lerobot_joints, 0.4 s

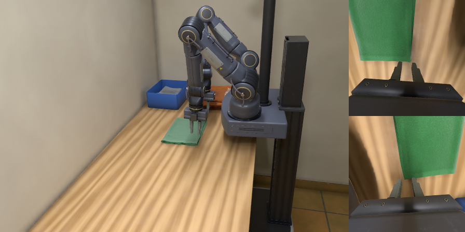R joints -16 46 4 135 -79 22 13, 287 -101 78, 2 0 -100, 100 -9 2, 27. L joints -6 41 0 138 -89 20 0, 298 158 78, 5 0 -100, -99 9 -5, 26. Torso joints 575. Base. Camera 47 1543 809, 23 -88 -41, -97 -23 -5
{"right_j1.pos": -16.2, "right_j2.pos": 45.9, "right_j3.pos": 3.7, "right_j4.pos": 135.5, "right_j5.pos": -79.1, "right_j6.pos": 22.4, "right_j7.pos": 13.4, "right_grip.pos": 25, "left_j1.pos": -6.5, "left_j2.pos": 41.0, "left_j3.pos": -0.1, "left_j4.pos": 138.1, "left_j5.pos": -89.5, "left_j6.pos": 20.0, "left_j7.pos": -0.3, "left_grip.pos": 24, "t1.pos": 575.0, "forward.pos": 0.0, "left.pos": 0.0, "turn_left.pos": 0.0}

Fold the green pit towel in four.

{"right_j1.pos": -16.6, "right_j2.pos": 45.8, "right_j3.pos": 3.6, "right_j4.pos": 135.8, "right_j5.pos": -79.6, "right_j6.pos": 22.3, "right_j7.pos": 14.3, "right_grip.pos": 25, "left_j1.pos": -6.5, "left_j2.pos": 40.8, "left_j3.pos": -0.2, "left_j4.pos": 138.4, "left_j5.pos": -90.3, "left_j6.pos": 20.0, "left_j7.pos": 0.6, "left_grip.pos": 24, "t1.pos": 575.0, "forward.pos": -9.0, "left.pos": 2.9, "turn_left.pos": -0.8}
